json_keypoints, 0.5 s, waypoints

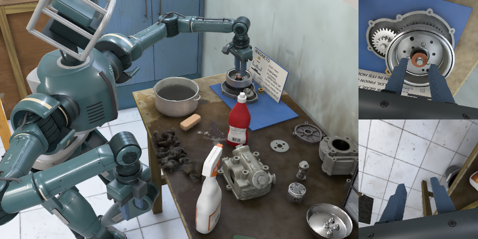R 388 -315 178, 1 0 -100, 25 97 0, 40. L 428 580 105, 6 5 -100, -73 68 -1, 34. Base. Camera 762 -902 1001, -30 73 -61, 92 38 0
{"right": {"points": [386.7, -315.1, 297.9, 380.5, -344.1, 177.9, 395.7, -286.4, 178.0]}, "left": {"points": [421.1, 573.9, 225.0, 408.0, 598.2, 105.1, 447.9, 561.2, 105.6]}, "base": [0.0, 0.0, 0.000]}

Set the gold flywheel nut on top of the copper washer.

{"right": {"points": [387.2, -315.2, 297.8, 380.9, -344.1, 177.7, 395.7, -286.3, 177.8]}, "left": {"points": [485.6, 582.8, 232.6, 487.5, 614.8, 113.8, 516.1, 568.5, 114.3]}, "base": [-0.4, 0.3, 0.000]}
